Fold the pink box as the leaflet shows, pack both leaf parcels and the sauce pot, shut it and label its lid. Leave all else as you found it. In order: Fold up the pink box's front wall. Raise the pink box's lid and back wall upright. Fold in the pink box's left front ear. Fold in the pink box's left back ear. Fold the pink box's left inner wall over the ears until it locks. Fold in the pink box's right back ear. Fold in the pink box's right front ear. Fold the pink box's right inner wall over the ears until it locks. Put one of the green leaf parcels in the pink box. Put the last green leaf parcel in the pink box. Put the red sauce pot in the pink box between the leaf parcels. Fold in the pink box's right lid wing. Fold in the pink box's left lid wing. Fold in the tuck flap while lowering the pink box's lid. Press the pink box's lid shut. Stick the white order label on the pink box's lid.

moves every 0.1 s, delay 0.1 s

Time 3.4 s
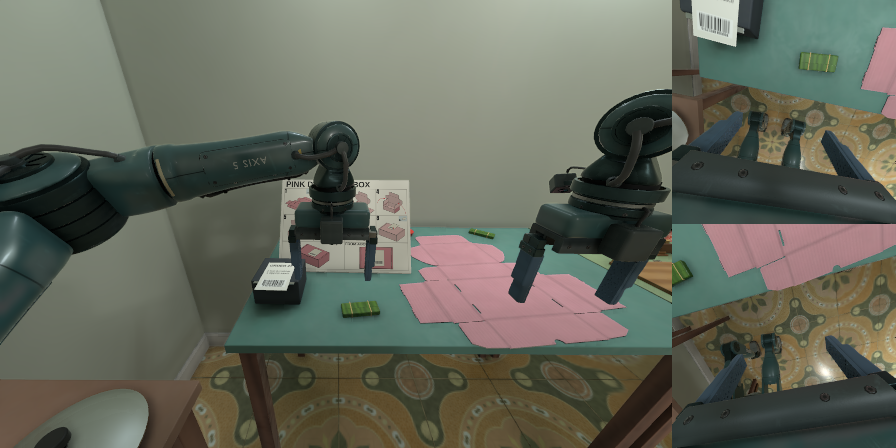C523 R581552313500600501600500496110e618497247 L501559334499600500600501497110e433516306 E502523

hold
E491504
E467513
E434525
E401537
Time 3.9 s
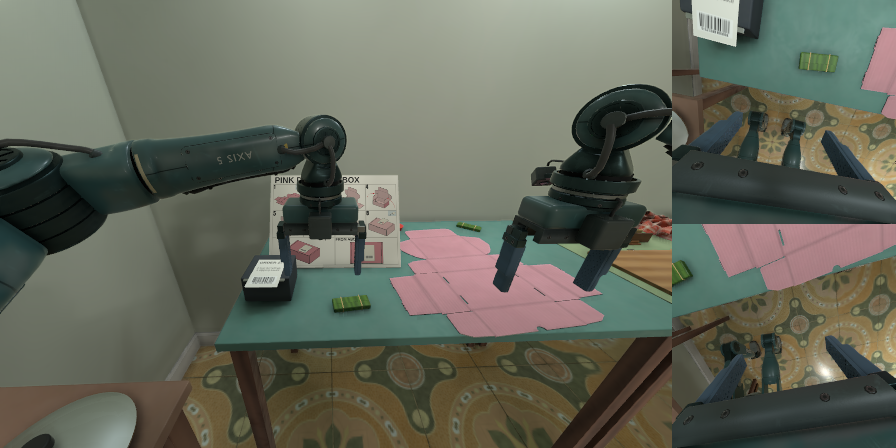C525 R574552318500600501600500504110e617496256 L493558333499600500600501504110e427515301 E497525

E379546
E372549
E380546
E403537
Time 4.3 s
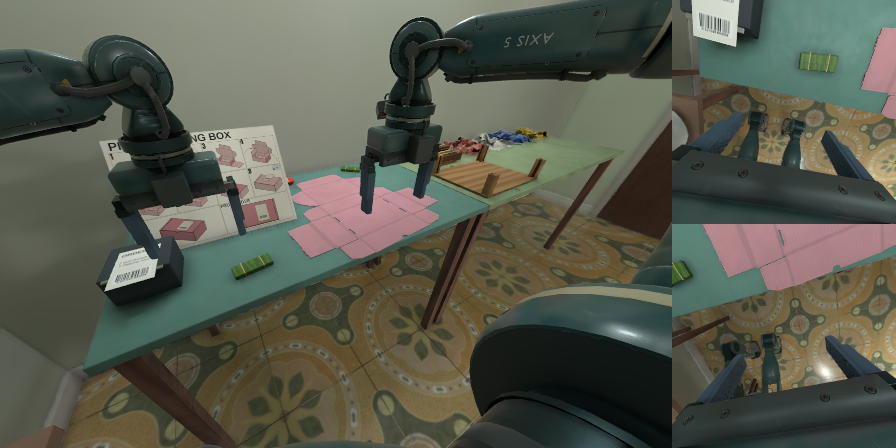C536 R521548343499600501585500552110e589492310 L443554317500600500585501552110e402511257 E468536

E437524
hold
hold
hold
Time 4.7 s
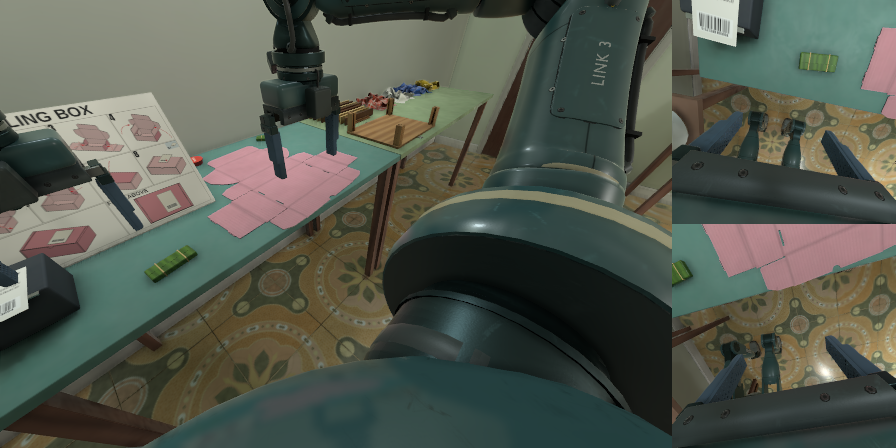C542 R490545345499600500568500573110e564490332 L422552298500600499568501574110e398509229 E452542

hold
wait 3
R500497500 L500497500
R500491500e500491500 L500491500e500491500
R500483500e500482500 L500483500e500483500
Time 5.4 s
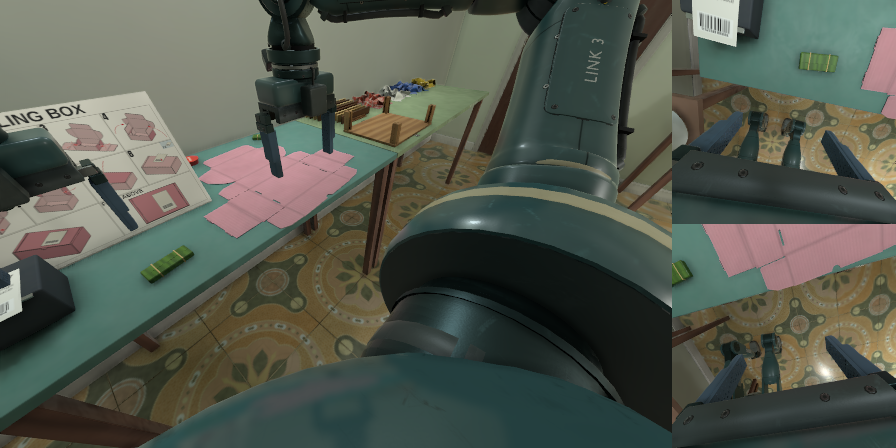C542 R489545345499600500567500574110e563490332 L421552298500600499567501574110e398509228 E452542

R500477500e500478500 L500478500e500478500
R500474500e500478499 L500474500e501477500
R500476500e500479499 L500476500e501478500
R500480500e500480500 L500479500e500480500
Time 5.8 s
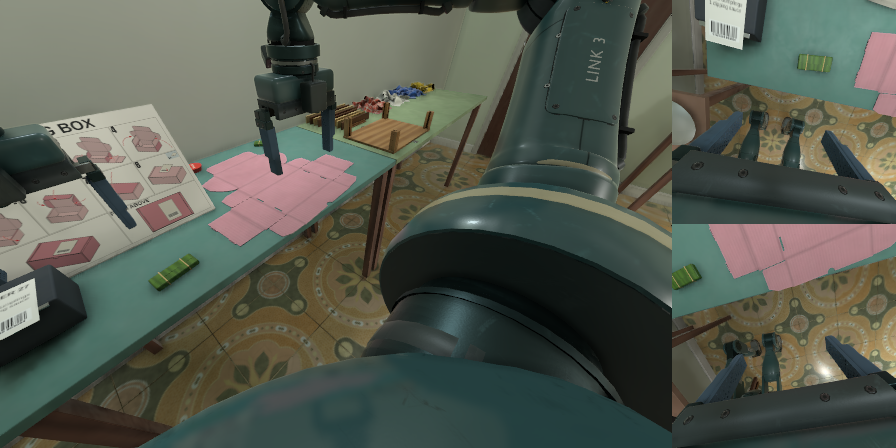C542 R489544345499600500567500574110e563490332 L421550298500600499567501574110e399508228 E452542

R500482500e500480500 L500481500e500481500
R500482500e500481500 L500482500e500481500
R500482500e500481500 L500482500e500481500
R500480500e500481500 L500481500e500481500
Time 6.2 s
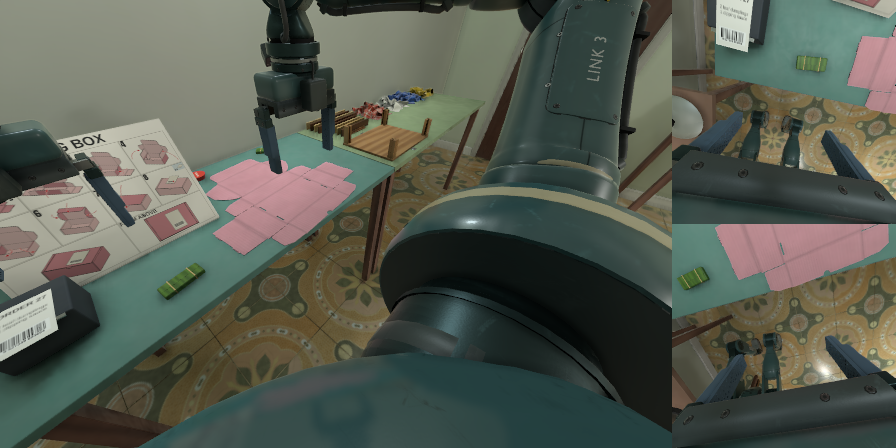C542 R489544345499600500567500574110e563490332 L421550298500600499567501574110e399508228 E452542

R500480500e500481500 L500481500e500481500
R500482500e500481500 L500482500e500481500
R500486500e500482501 L500486500e499483500
R500493500e500488502 L500493500e498489500
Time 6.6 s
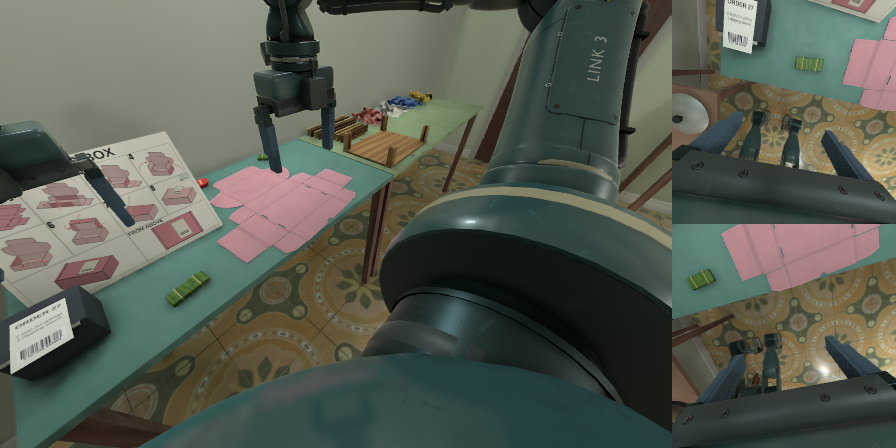C542 R489544345499600500567500574110e563490332 L421550298500600499567501574110e399508228 E452542

hold
L500500500
hold
hold
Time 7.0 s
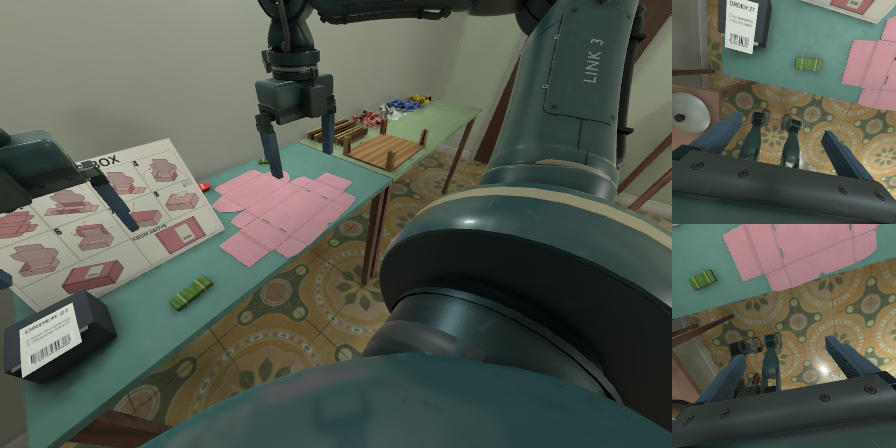C542 R489546345499600500567500574110e563490332 L421552298500600499567501574110e398509228 E452542

hold
B500499500
B501497500
B501495501
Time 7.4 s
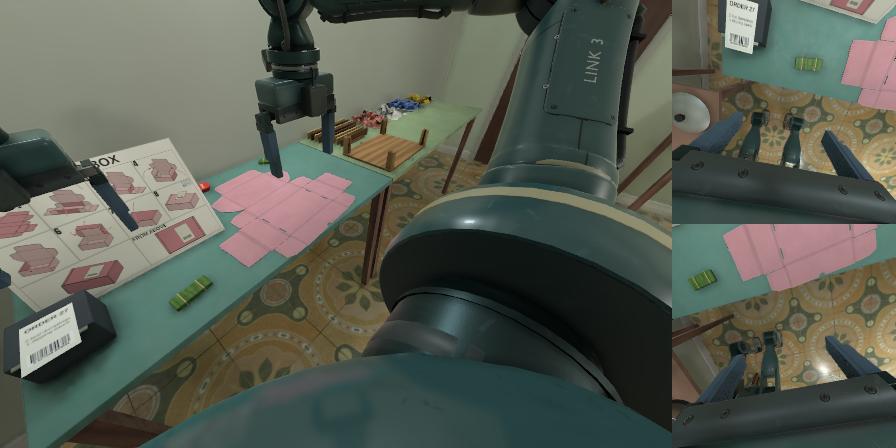C542 R489545345499600500567500574110e563490332 L421552298500600499567501574110e398509228 E452542

B502493502
B502490502
B502487502
B503485502
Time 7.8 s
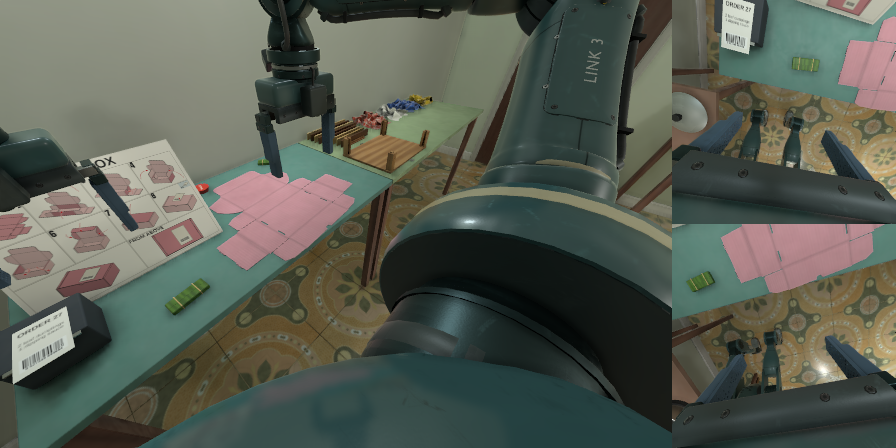C542 R489545345499600500567500574110e563490332 L421552298500600500567500574110e398509228 E452542

B504483503
B504481504
B505479504
B505477504
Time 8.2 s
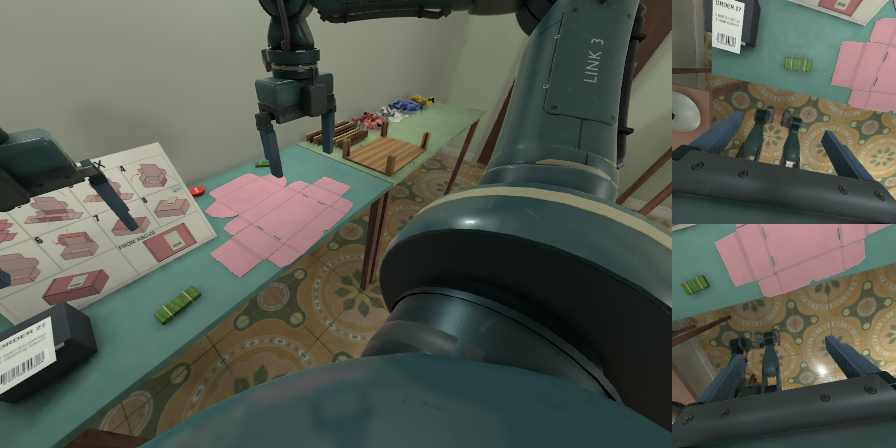C542 R489545345499600500567500574110e563490331 L421552298500600499567501574110e398509228 E452542

B505475504
B506474505
B507472505
B507470505
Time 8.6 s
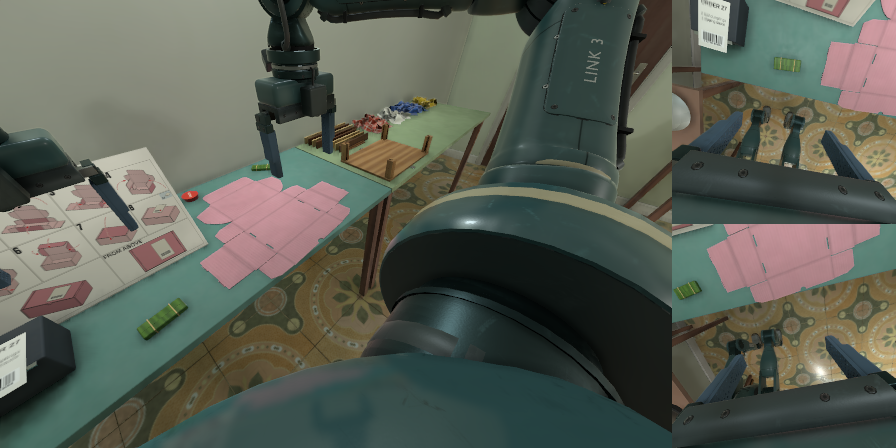C542 R489545345499600500567500574110e562490331 L421552298500600500567501574110e397509227 E452542

B507468505
B507467506
B507465507
B508464507
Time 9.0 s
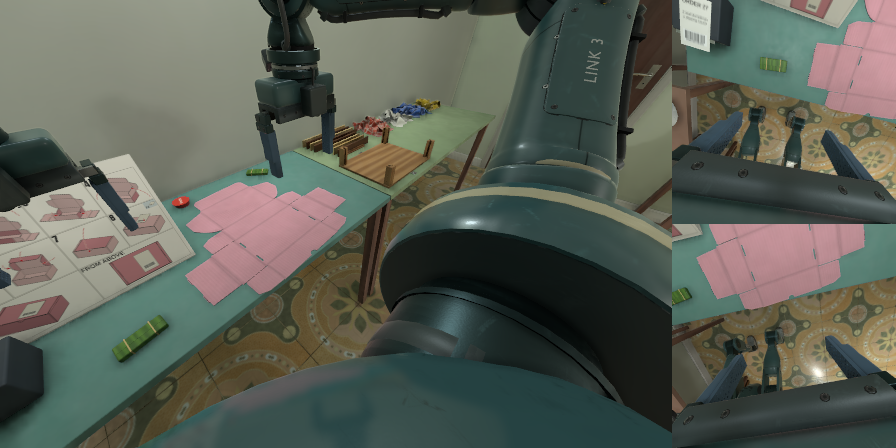C542 R489545345499600500567500574110e562490330 L421552298500600499567501574110e397509227 E452542

B508464506
B508463506
B508462507
B509461507
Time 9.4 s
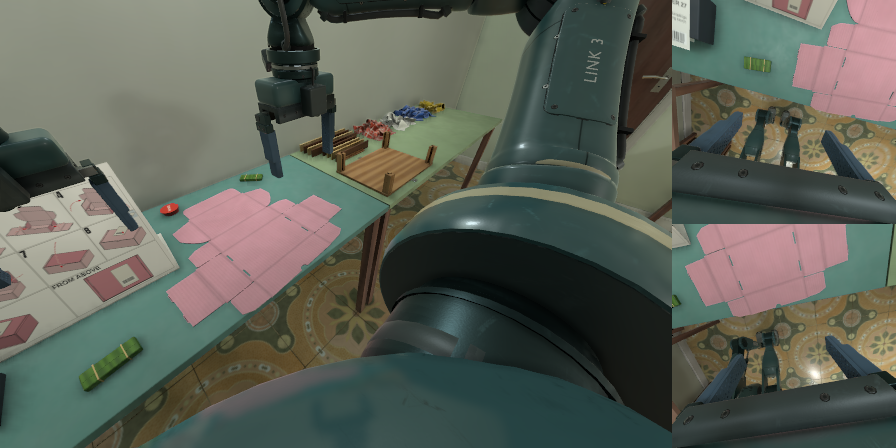C542 R489545345499600500567500574110e562490330 L421552298500600499567501574110e397509227 E452542

B509461507
B509460507
B509460507
B509460507
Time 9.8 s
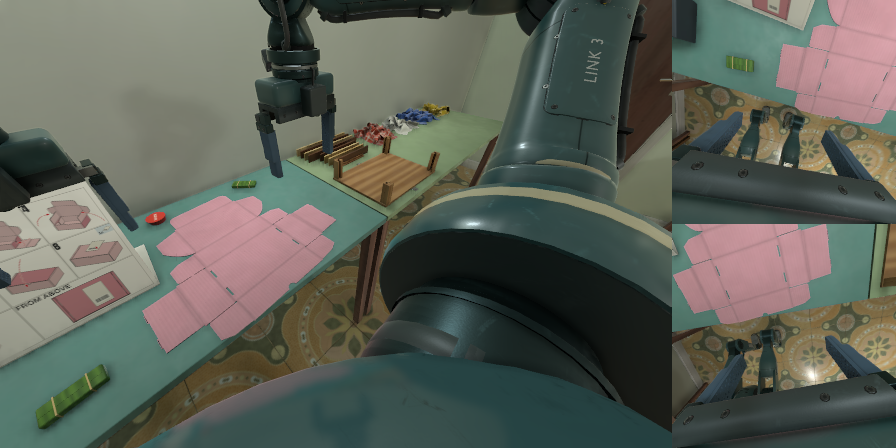C542 R489545345499600500567500574110e562490330 L421552298500600499567501574110e397509227 E452542

B509461507
B508461507
B508461507
B508462507
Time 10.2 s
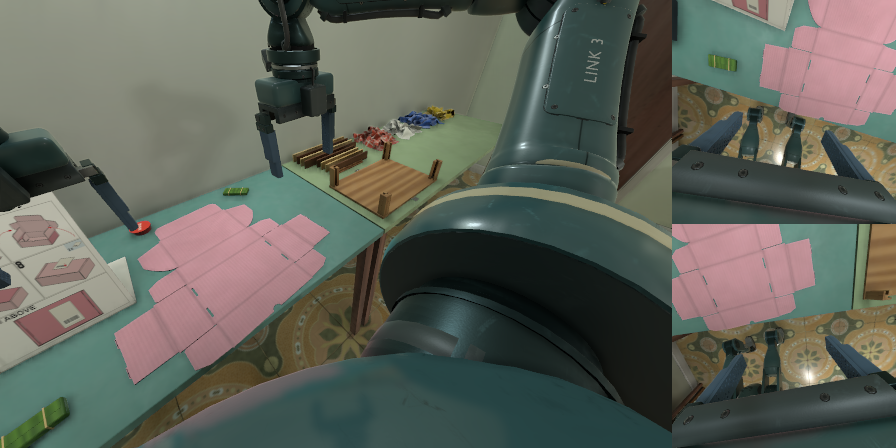C542 R489545345499600500567500574110e562490330 L421552298500600499567501574110e397509227 E452542

B509463507
B509463506
B508464506
B507465506
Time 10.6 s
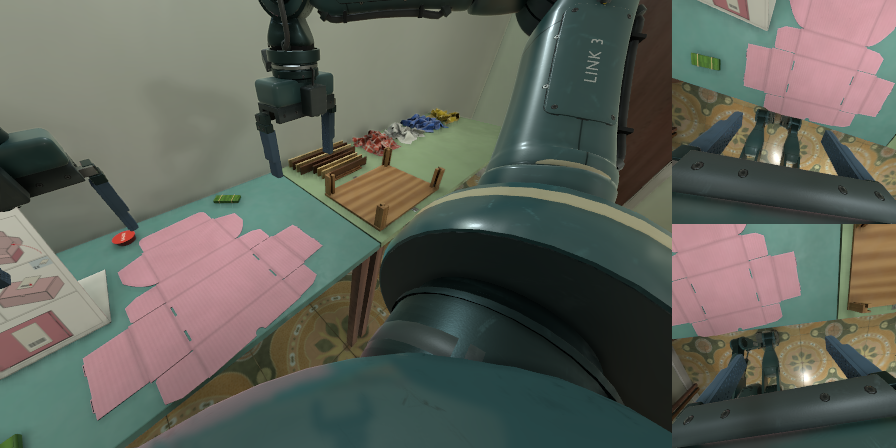C542 R489545345499600500567500574110e562490330 L421552298500600499567501574110e397509227 E452542

B507467506
B507469506
B507470506
B506471505
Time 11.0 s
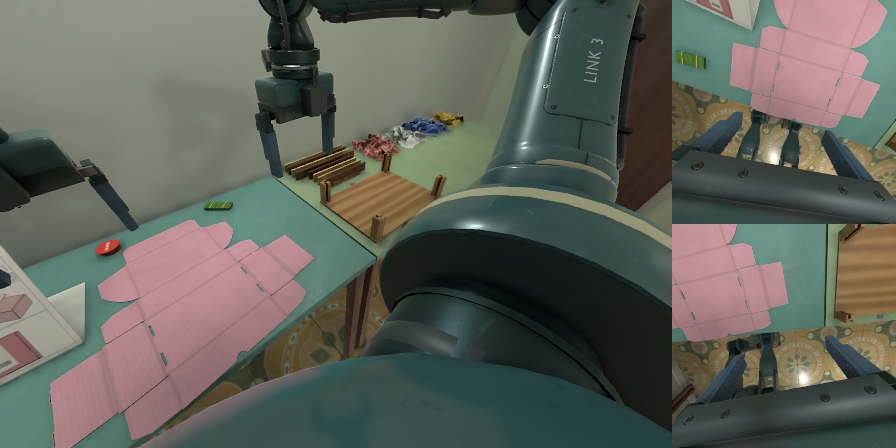C542 R489545345499600500567500574110e562490330 L421552298500600499567501574110e397509227 E452542

B506473504
B506475504
B505477504
B504479504
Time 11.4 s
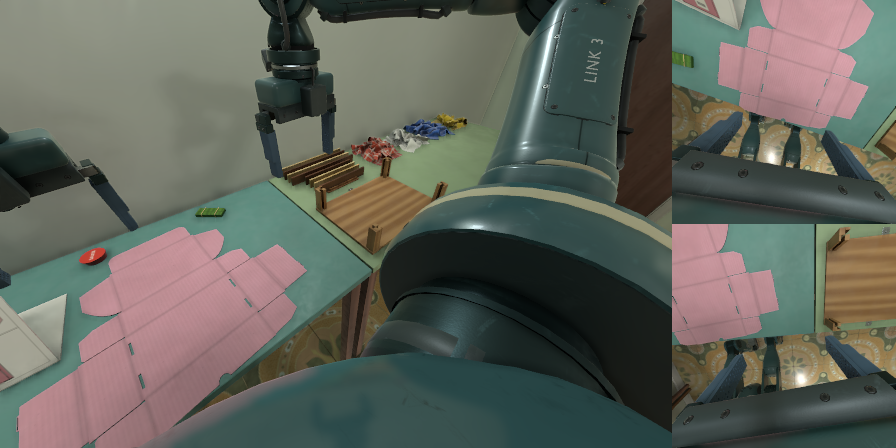C542 R489545345499600500567500574110e563490331 L421552298500600499567501574110e398509227 E452542

B504481504
B504483503
B503485502
B503487502
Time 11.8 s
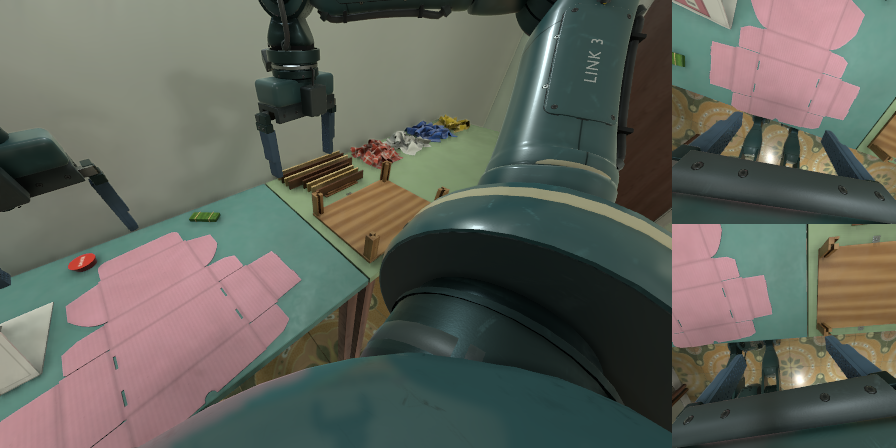C542 R489545345499600500567500574110e563490331 L421552298500600499567501574110e398509228 E452542

B502490502
B502493502
B501495501
hold
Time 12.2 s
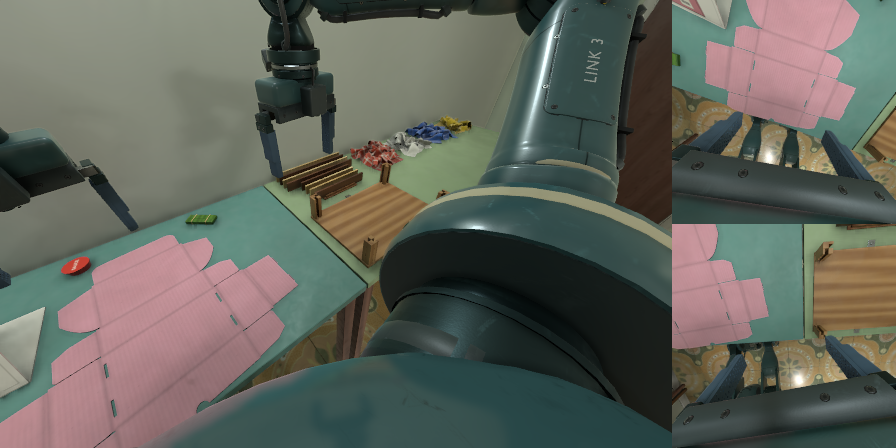C542 R489545345499600500567500574110e563490332 L421552298500600499567501574110e398509228 E452542

hold
hold
hold
hold
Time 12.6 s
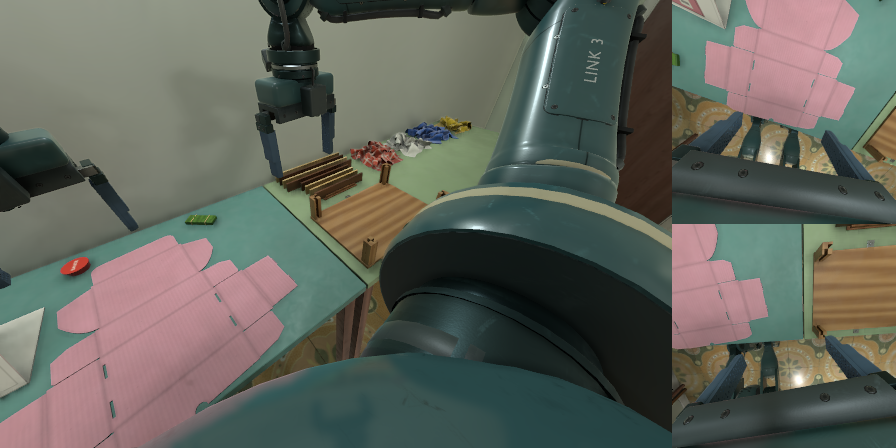C542 R489545345499600500567500574110e563490332 L421552298500600499567501574110e398509229 E452542

E502500
E516500
E543500
E577500
E607500
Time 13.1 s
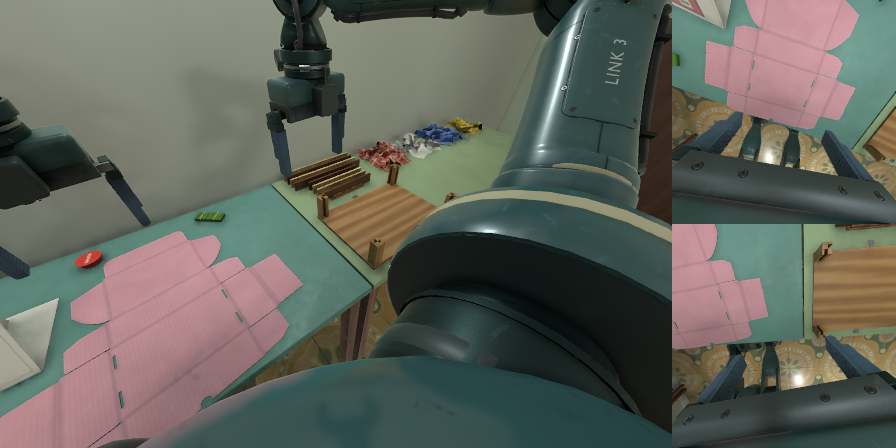C542 R496545346499600500572500570110e569490328 L426552303500600499572501570110e398509235 E456542

E624500
E626500
E610500
E581500
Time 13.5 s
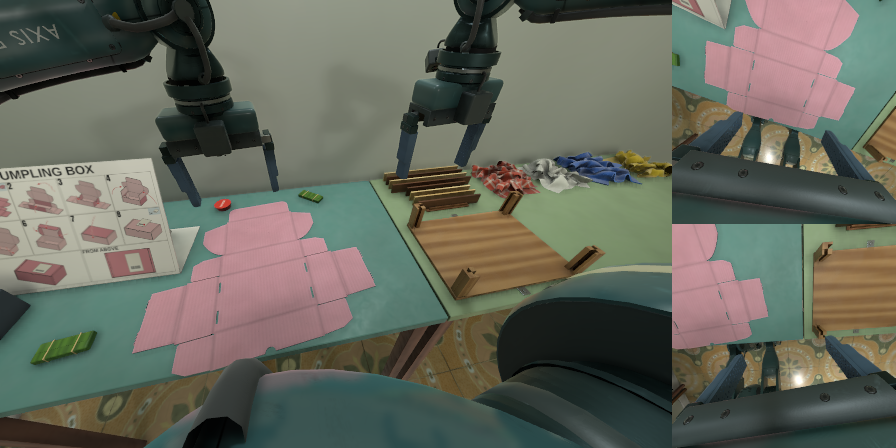C542 R551545335500600501596500527110e607490285 L469552331499600500596501528110e412509284 E484542

hold
hold
hold
hold
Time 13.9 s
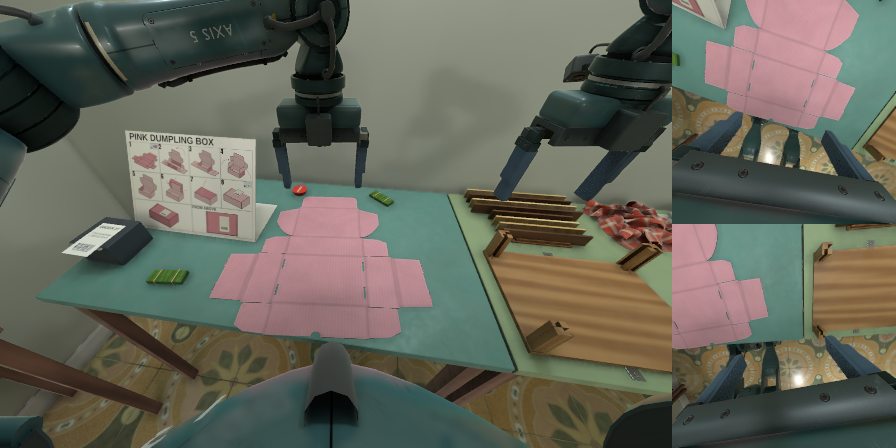C542 R577545318500600501600500500110e618490255 L497552336499600500600501500110e430509306 E500542

hold
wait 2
L508503494497495494460
L517506488492489488460
L524506483487484484460
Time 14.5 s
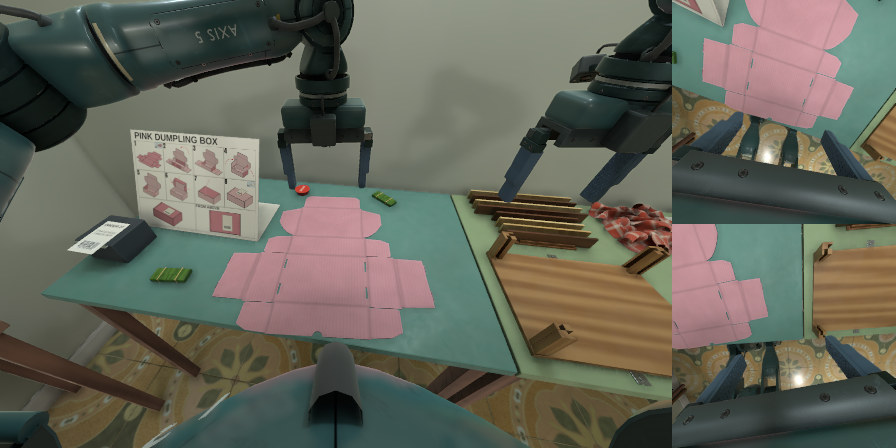C542 R578545318500600501600500499110e618490254 L499552335503600498600497503104e430510307 E500542

R500502499500501501460 L529504480484481481460
R502510491499505507460 L530500478482480479460
R504518483499510515460 L529495479480480480460
R502522478498516522460 L528489481478481481460
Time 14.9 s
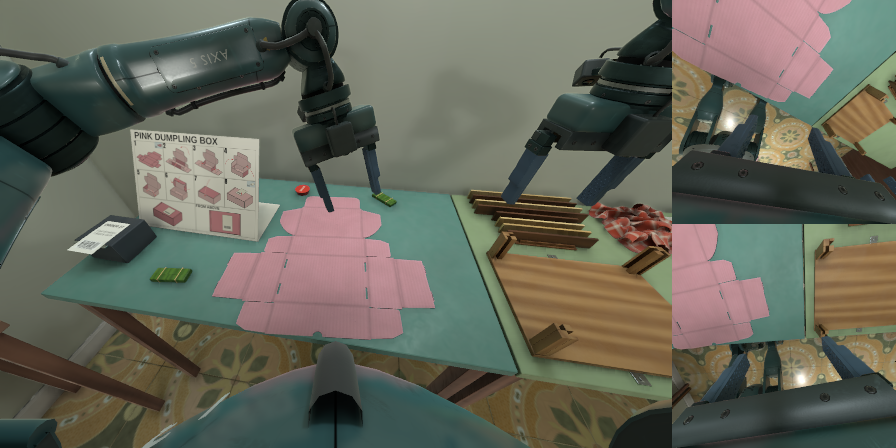C542 R578547316496600500600504496096e621493252 L511554327532593481591475532067e426518309 E500542

R498522477496519526460 L526486484477483482460
R493516482495518525460 L521484488479485484460e490517500
R491510488495516522460 L517483492481487486461e491514499
R489505492494516522460 L515481495481487486500e491517499
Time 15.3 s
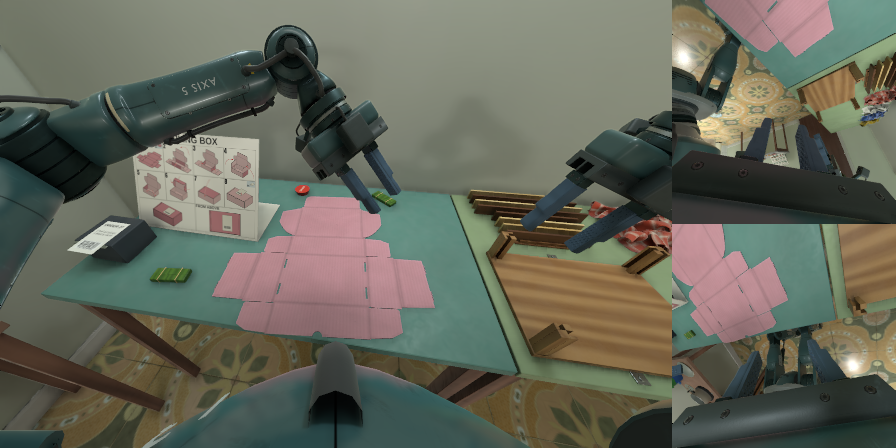C542 R578556307460592502587538470059e635519241 L522549320562571466570469564030e421527310 E500542

R485501496492517524460 L515478499478486484500e491520499
R481496500490519526460 L514473503476485482500e490521498
R479491503488519527500 L511471508475485482500e492521498
R478485507486518527500 L507470514475484482500
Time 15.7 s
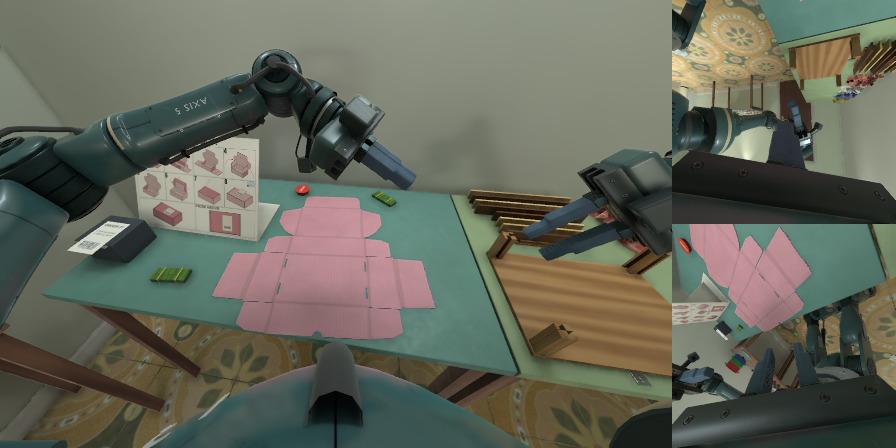C542 R571556305431572507558561445023e636554242 L529539319583542463548480585000e417535309 E500542

R476481512485517527500 L504471521475484483500
R474477515483516527500 L500473527476483483500
R472474517482514528500 L497475533476482483500
R472472520482512528500 L492480538476481484500
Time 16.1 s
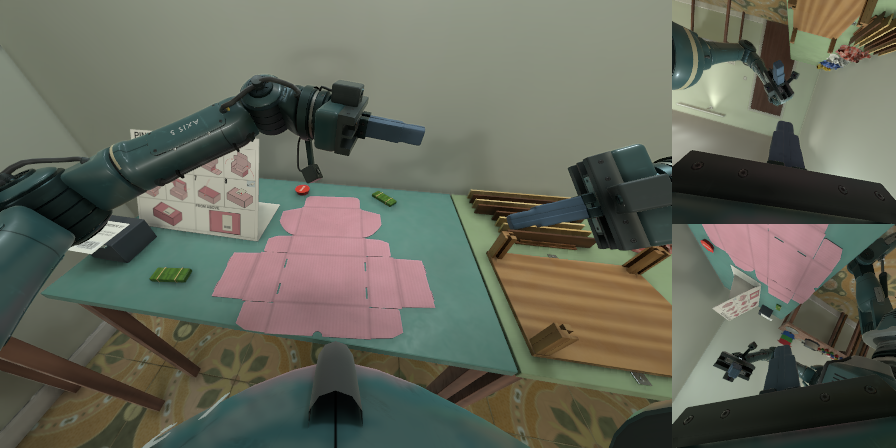C542 R561548310410541515514560421000e633565242 L531526328597507477523506597000e414544307 E500542

R473471524481511528500 L487486544477480485500
R474470527480510527500 L483492548477479487500
R475471531479509527500 L480501550476478489500
R477473536479510527500 L476508550476478491500
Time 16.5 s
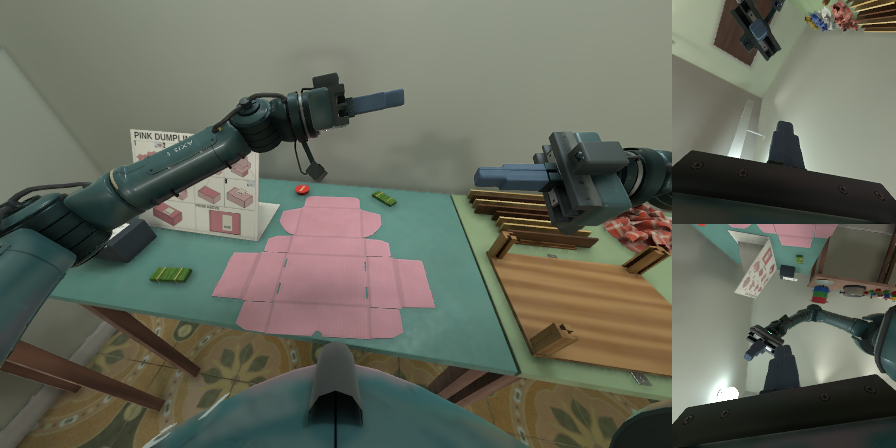C542 R549535320403507524480533408000e632566247 L526519346598482509498538592000e410551305 E500542

R479478542478511526500 L472515550477478492500
R482485547477512523500 L468517548478478492500
R485494552475514521500 L465520545478478491500
R488502549476514518500 L466520538481480491500
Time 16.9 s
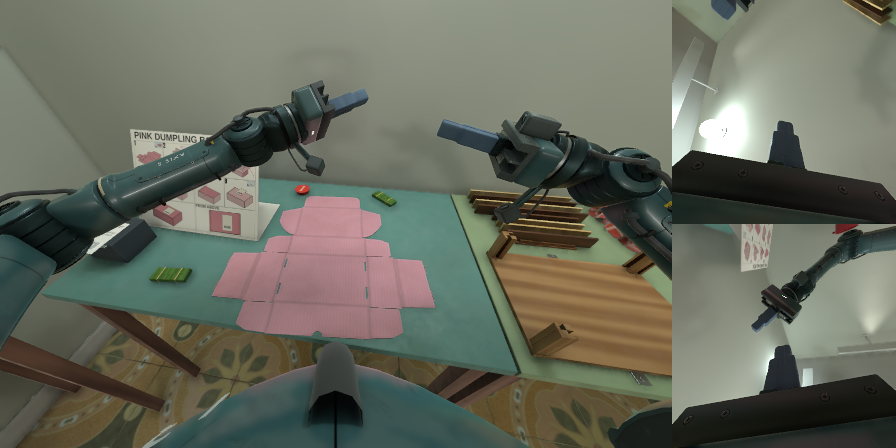C542 R540525338411481541461489409000e627569260 L514525368586480548478570568000e405550302 E500542

R493507540480512513500 L472519528485484493500
R497509531484510509500 L478516520488488495500
R499510528486509508500 L479515517489489496500
R500512530485510509500 L477519517487488496500
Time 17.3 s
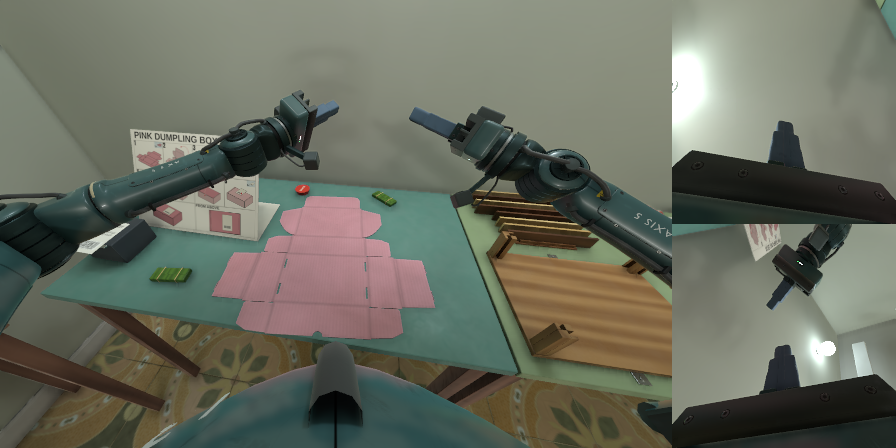C542 R536527356424478561453453425000e627559269 L502533381569486571473586543000e403550300 E500542

R503517534482513511500e496466518 L474527517485487496500
R506522537480515512500 L471533517483486496500
R506533536476516512500 L468539515480485496500
R507541534472517512500 L465544513478485495500
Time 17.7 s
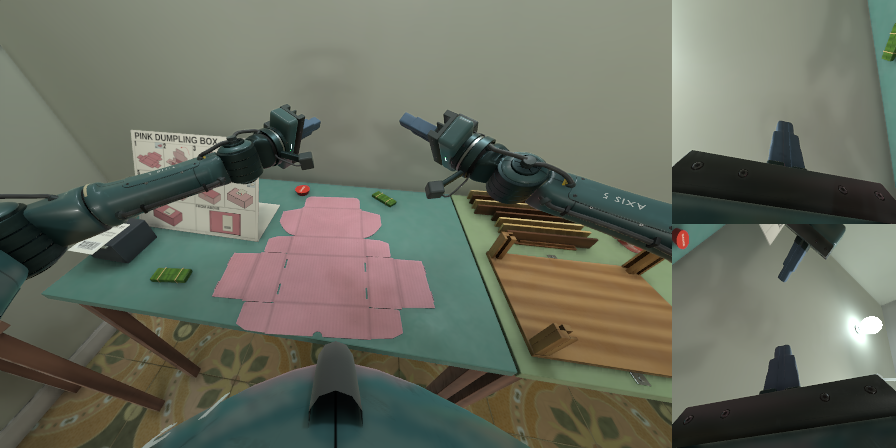C542 R537534370440485579452428450000e626547277 L490544389553500585473595517000e400549299 E500542

R508549527470517511500 L465547508477485495500
R508555520470516510500 L466548503476485496500
R508558512470516510500 L468548497476485496500
R507558505469516510500 L470549493476485495500
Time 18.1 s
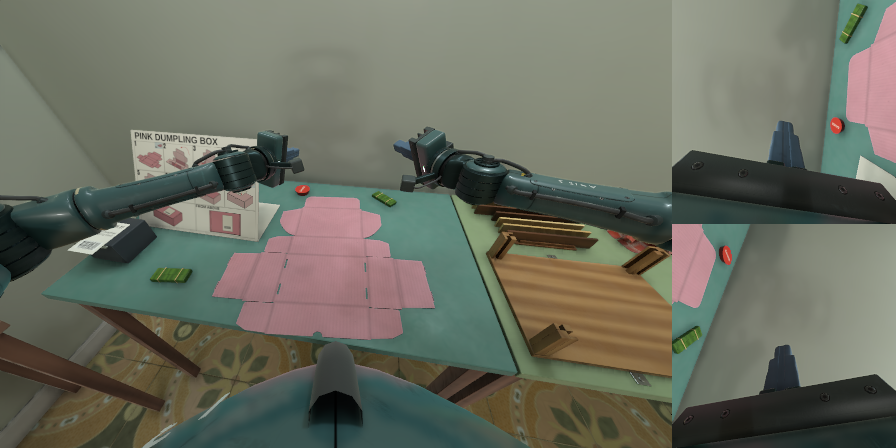C542 R541555383462514592460408497000e620541286 L475564393533528590480596478000e398548297 E500542

R507559497469516509500e488494514 L470551488476484495500
R508559490469516509500 L471549483476484496500
R508557483469517509500 L472547478475485495500
R507555478470517508500 L474546474475484495500
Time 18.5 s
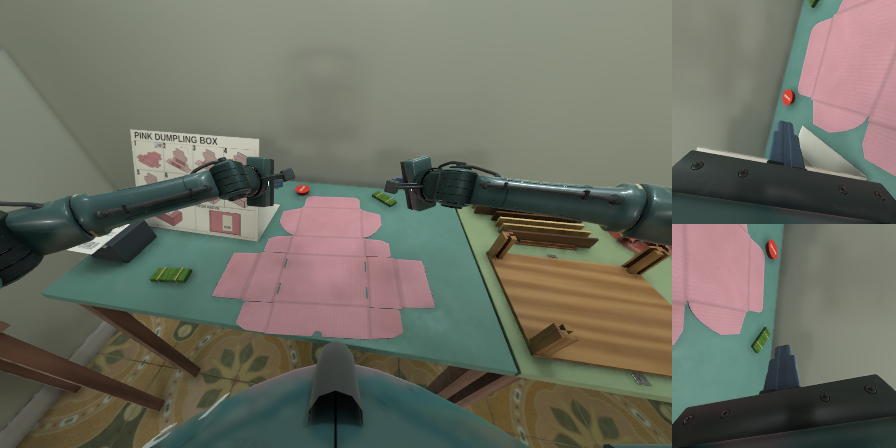C542 R544581382479551584480414547000e614539292 L462586388516557580497582442000e396549296 E500542

R507552472470518507500 L475545470474483495500e497502497
R507548468471519506500 L477542466474483496500e497501497
R506544464471520505500 L478539463475483496500e497505496
R505541464473519504500 L482537464477484497500e498506497
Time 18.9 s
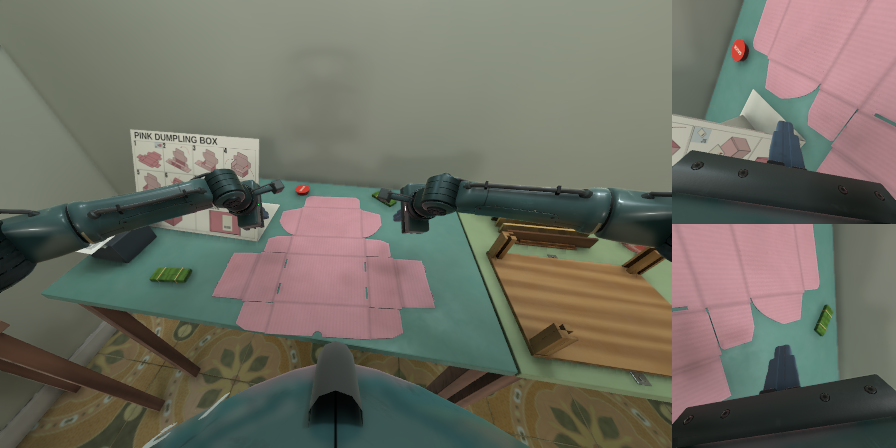C542 R547604371491581558507443582000e610542295 L450606375504583555520553418000e394550294 E500542

R503538475482512502500 L489536477485489498500
R502536488492505500500e493512504 L496533493493495499500
R500528496498502500500 L499527500
R500519499 L500518501
